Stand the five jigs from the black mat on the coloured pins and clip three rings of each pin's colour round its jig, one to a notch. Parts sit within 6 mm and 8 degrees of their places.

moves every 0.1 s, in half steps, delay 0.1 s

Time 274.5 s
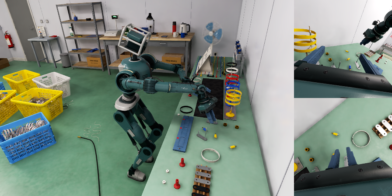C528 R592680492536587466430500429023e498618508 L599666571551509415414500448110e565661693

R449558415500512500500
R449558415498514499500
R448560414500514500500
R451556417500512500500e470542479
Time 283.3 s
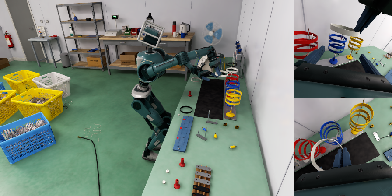C528 R641652618538587470440498420004e558603588 L638666641563509423422500437110e586661754

B512541514
B512541514
B512539513
B512538513
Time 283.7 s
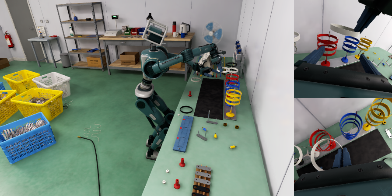C528 R651652640539587471444498417004e570603607 L647666663566509425425500434110e591660774

B512537512
B511536512
B510533511
B509531511
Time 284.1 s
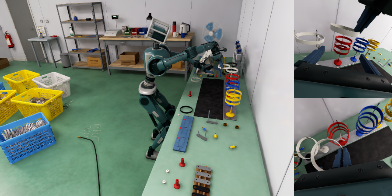C528 R660652660540587473447498415004e580603624 L656666683569509428427500431110e596661792

B509529510
B509527509
B508524508
B507522507
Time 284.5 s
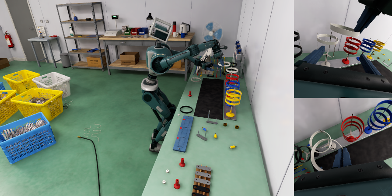C528 R667652676541587474449498414004e588603638 L661666698571509430429500429110e598661806

B505518506
B505516505
B504513504
B503510503
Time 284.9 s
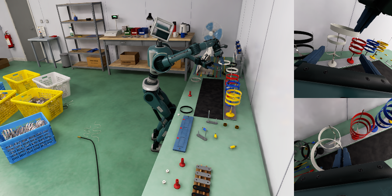C528 R670652685542587474451498413004e593603647 L665666708572509431431500428110e600661815

B502506503
hold
hold
hold
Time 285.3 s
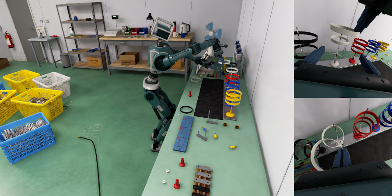C528 R672652688542587475451498413004e595603650 L666666711572509431431500428110e601661819

hold
hold
R518502486 L515502492
R536504471 L531506480
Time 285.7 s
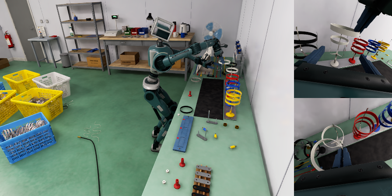C528 R672652688542587475451498413004e595603650 L666666710572509431431500428110e600661819

R557510457499500502500 L554510465
R566512452 L569512457
R560512456 L575512451
R542512468 L573510447
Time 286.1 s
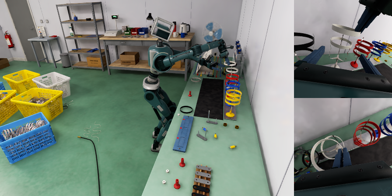C528 R683654679541588474451497413004e597608652 L678668703572509431431500428110e604661810

R521512482 L566506446
R508512494 L562502448
R503512500 L555502450
R500508500499500502500 L547502456
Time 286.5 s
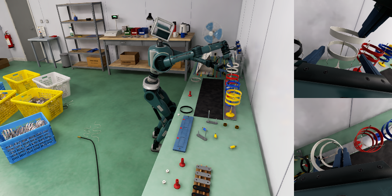C528 R688656676541587474451497413004e599612654 L691669692572509431431500428110e609661793

R500504500 L535500467
L524498479
L511500491
hold
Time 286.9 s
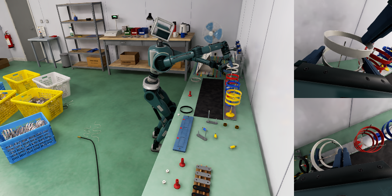C528 R688657676541587474451496413004e599612655 L698669686572509431431500428110e610659781

hold
L500500500500500500490
hold
hold
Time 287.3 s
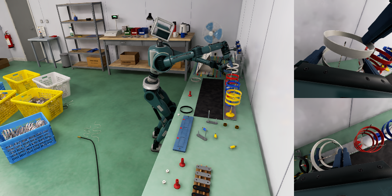C528 R688657676541587474451496413004e599612655 L698669686572509431431500428106e610659780

hold
L500502500500500500493
L500506500500500500504
L500514500
L500528500
L500536500
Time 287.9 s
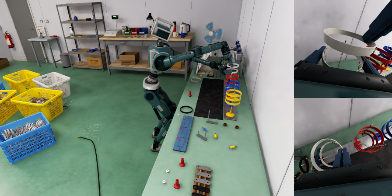C528 R688657676541587474451496413004e599612655 L698671686572509431431500428105e609660780

L502540501
L502538501
L500530500
L500520500
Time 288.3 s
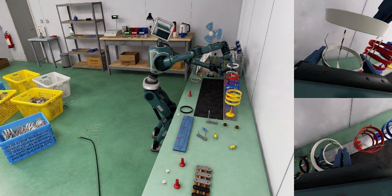C528 R688657676541587474451496413004e599612655 L698678686572509431431500428105e607667777

L500514500
hold
hold
hold
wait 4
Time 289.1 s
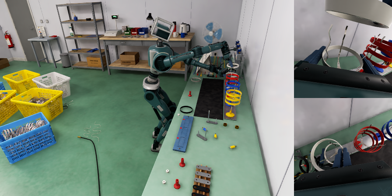C528 R688657676541587474451496413004e599612655 L698681686572509431431500428105e606669776

hold
R500504500
R500508500
R500514500
R502518501
R502522501
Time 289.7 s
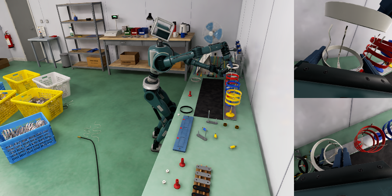C528 R688659676541587474451496413004e599613654 L698681686572509431431500428105e606669776

R500524500e500502497
R500526500
R500524500
R499526502
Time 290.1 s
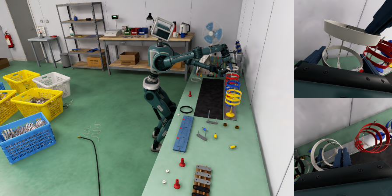C528 R688664676541587474451496413004e600614654 L698680686572509431431500428105e606669776

R500524500
R500520500 L500504500
R500516500 L501508498
L501514498
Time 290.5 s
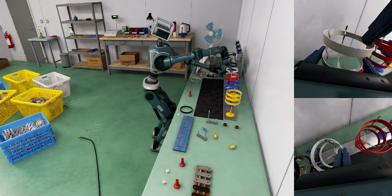C528 R688669676541587474451496413004e600616653 L698681686572509431431500428105e606669776

L500520500
L502520501
L502514501
hold
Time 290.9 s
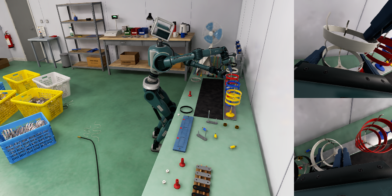C528 R688669676541587474451496413004e600617653 L698684686572509431431500428105e604671774

hold
hold
R500500500501500498511 L498500499500500500510
hold
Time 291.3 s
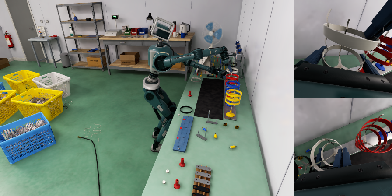C528 R688669676541587474451497413004e600617653 L698685686572509431431500428106e604672774

R500500500500500500500 L500500500
hold
R500492500 L493498508
R500478500 L479500521
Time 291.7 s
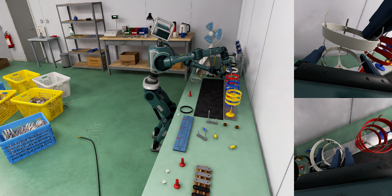C528 R688669676541587474451497413015e600617653 L698685686572509431431500428110e604672774

R500456500 L460498539e499510577
R499438502 L443490556e495508602
R500432500 L432478565e492498612
R500444500 L430464564500500500500e490482608
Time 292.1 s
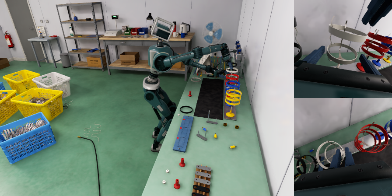C528 R688659676541587474451497413015e600614654 L689683695572509432431500427110e604674788

R500466500 L434446560e492466600
R500488500 L439434558e493454590
L447434552
L460446539
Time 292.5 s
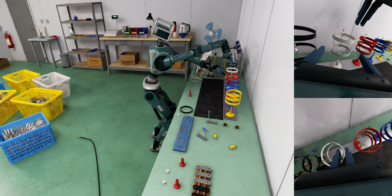C528 R688653676541587474451497413015e599611656 L675672707573509432431500427110e602668809

L475466523
L491484511
hold
hold
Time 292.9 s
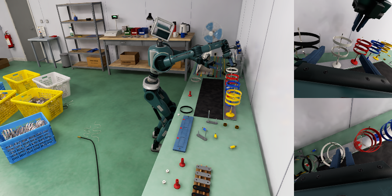C528 R688653676541587474451497413015e599611656 L671666711572509432431500427110e600662817

hold
L488510514505498507460
L475522531509496514460
L461536554516492522460
L452544567519490527460
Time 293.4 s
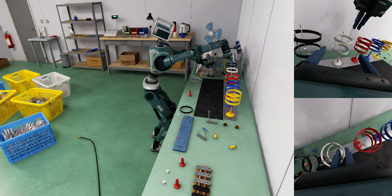C528 R688653676541587474451497413015e599611656 L668668714573514433432500426098e600660820

L444550576520488531460
L443552577522488533460e474452551
L443552577522488533460e473452546
L443550577522488533460
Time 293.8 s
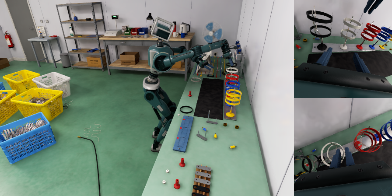C528 R688653676541587474451497413015e599611656 L658678729572538443439497421062e595651832

L441550579522488533500
L441550579522488533500
L440550578522488533500
L440548578522488533500
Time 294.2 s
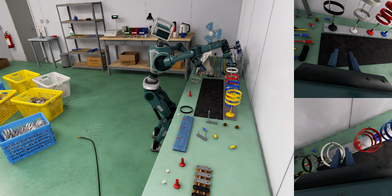C528 R688653676541587474451497413015e599611656 L645688746565562456447496415026e588644840

L439548579522488533500
L441546576523488531500
L450538563519490527500
L466526545513494519500
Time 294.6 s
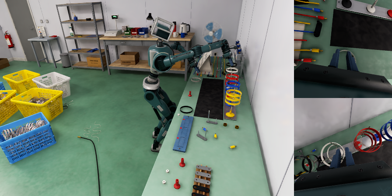C528 R688653676541587474451497413015e599611656 L633698762552581473456498410022e580642847

L482516524
L495506509503498503500
L499502502502500501500
hold
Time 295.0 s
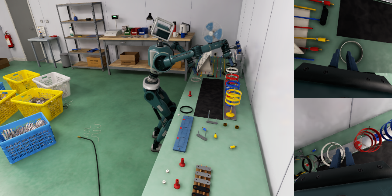C528 R688653676541587474451497413015e599611656 L628702768546586479458500409022e577642849

hold
L503512500e505496497
L507528501501498498500
L513544501
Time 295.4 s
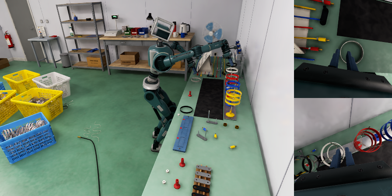C528 R688653676541587474451497413015e599611656 L628703768545587479458500409022e578641849

L513552501
L511552499501498498500
L511544499
L508532499
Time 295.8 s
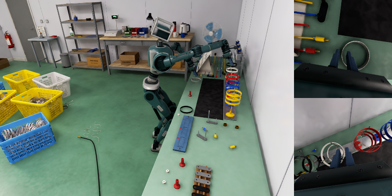C528 R688653676541587474451497413015e599611656 L631713768547586480459501409022e580645846

L504520498
L501510498
hold
hold
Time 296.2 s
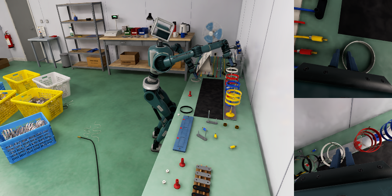C528 R688653676541587474451497413015e599611656 L632718768547586481460502408022e582648845

L500498500500500500478
hold
hold
hold
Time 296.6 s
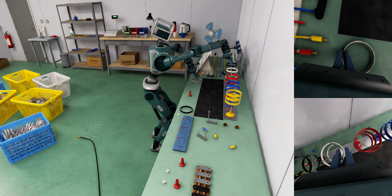C528 R688653676541587474451497413015e599611656 L632718768547586481460502409009e582647845

hold
hold
L502486501
L503470500
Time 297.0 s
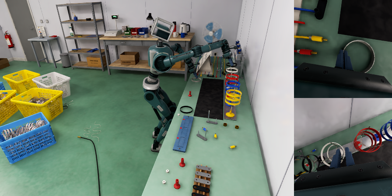C528 R688653676541587474451497413015e599611656 L632717768547586481460502408001e582647845

L510448498500494500500
L521430494500488500500
L538414490500482500500e526464483
L549406487500476500500e537460474
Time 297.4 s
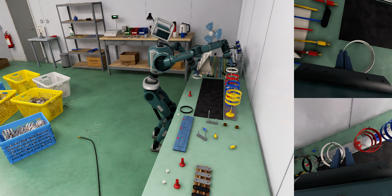C528 R688653676541587474451497413015e599611656 L635705767548586483465502406001e582644845

L553404485500472500500e543458466
R499502502500500500540 L556406485502470501500
R496502510500494494540 L557402486500470500500
R494504522501488487540 L556404485500470500500
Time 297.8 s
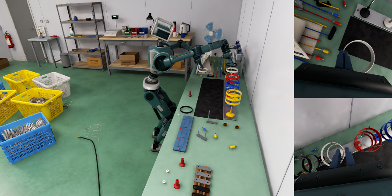C528 R688654676541587474451497413021e599611656 L646685764550586494485501401001e590635839

R490506536502480480540 L556404485500470500500
R483510549503474476540e481482454 L557404484500470500500e536450444
R481512555502472473540 L556402485500470500500
R480510557504472471540 L556402485501468498500
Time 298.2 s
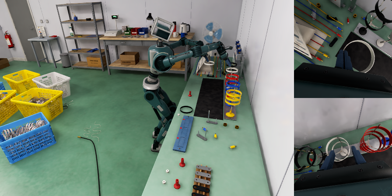C528 R685655685557580482465504406057e596609648 L657665761550587504506501400001e598627828

R480510557504472471540 L556404485501470498500
R481512555502470473539 L556404485501470498500
R480510557502470473500 L554402487500470500500
R478510555502472473500 L554402487498470499500e514442411
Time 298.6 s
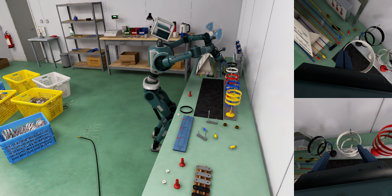C528 R681657696575567497487511401093e593608641 L669644758548587515528501404001e604617814

R478510555504472471500 L556404485500470497500
R479510554502472473500e501516487 L553410485501470498500
R479508554502472473500e504520490 L546428484501472498500
R478508552503474476500 L537446485501472498500
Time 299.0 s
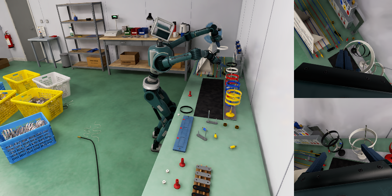C528 R676659708585550515510513401110e593611638 L679625754543587524548501412001e606606793

R476510551503474476500 L521480482501472498500
R477512554502472473500 L505518476500468497500
R475514558502472470500 L494558471500466497500
R474518560502472470500e511558499 L484586470500466500500
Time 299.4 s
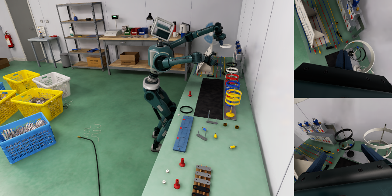C528 R671662719588534532531511405110e595619636 L682623750537587533566500425001e605603773

R473520558504472471500e510560504 L477602466500466500500
R472520556504472471500 L472604465500464500500
R475518550501474474500 L475590468500470500500
R480512538502480480500 L480568474500476500500
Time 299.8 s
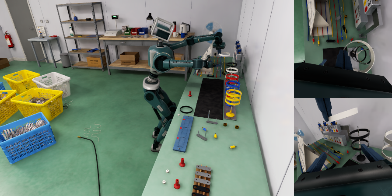C528 R666666731585515550550504414110e597631636 L677644743528587541583501444001e608613770

R487506523501488487500 L488540487500486500500
L494518495
hold
R500500500 L500500500497500500500
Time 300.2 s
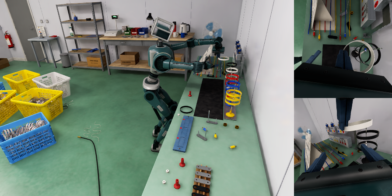C528 R663667735582509556557500418110e597638636 L675651740524587544587501451001e609618767

hold
hold
B500502496
B500506485
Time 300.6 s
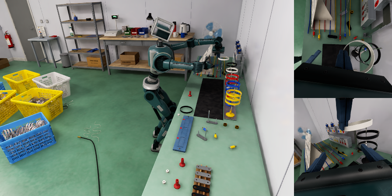C528 R663667735582509556556500417110e597638636 L675651740524587543587500451001e609618768

B500512470
B500518455
B501524442
B501528432
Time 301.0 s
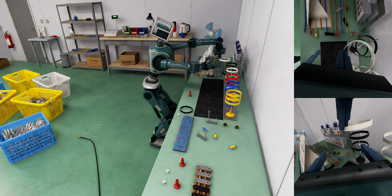C528 R664667726587509548548500412110e590638635 L676651730528587540582500443001e612618765

B502530427
B502530425
B502530425
B501529429
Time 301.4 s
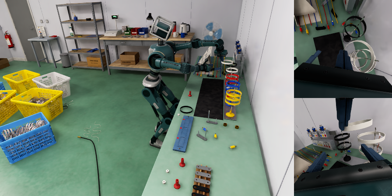C528 R663667708595509529529500404110e572638634 L676651709536587534568500427001e620618757

B501526437
B501521447
B501516460
B500510475
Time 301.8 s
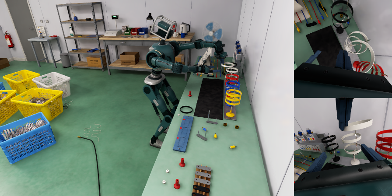C528 R659667694599509512512500401110e555638637 L672651692541587527554500416001e625618748

B500504490
hold
hold
hold
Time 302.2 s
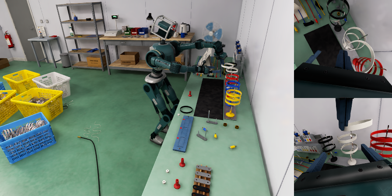C528 R658667691599509509509500400110e552638638 L671651689542587526552500414001e627618746

hold
R517502496 L518500513
R535506491 L540502524
R560510486 L562506538
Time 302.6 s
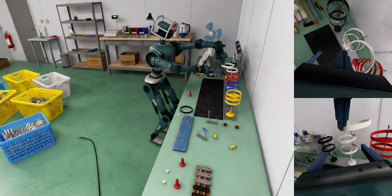C528 R660668690599509509509500400110e552639638 L673651691542587526552500414001e627618747

R577512482e535516530 L568508544
R587512483e544516538 L561508540
R586510490e545518545 L544510528501500498500
R582508497e550520552 L525512514
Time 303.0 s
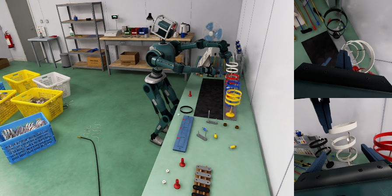C528 R676670687599509509509500400110e559642644 L686653699542587526552500414001e632619752

R579498500e545514555 L509508505
R573502505e541518557 L499512502
R564500506e536516556 L500508500
R546500506e531514546
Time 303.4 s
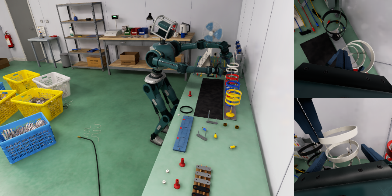C528 R692671687599509509509500400110e569646655 L688655700542587526552500414001e633620753

R530498502e516510530
R516500500e511506518
Re506502508
hold
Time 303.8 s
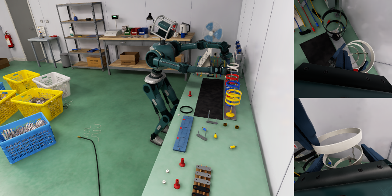C528 R697671688599509509509500400110e573648662 L688656700542587526552500414001e633621753

R500498500500500500490 L500500500
hold
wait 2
R500502500500500500492
R500508500
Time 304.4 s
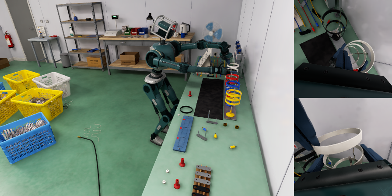C528 R698671688599509509509500400107e573648662 L688656700542587526552500414001e633621753

R500516500
R500522500
R500522500
R500514500
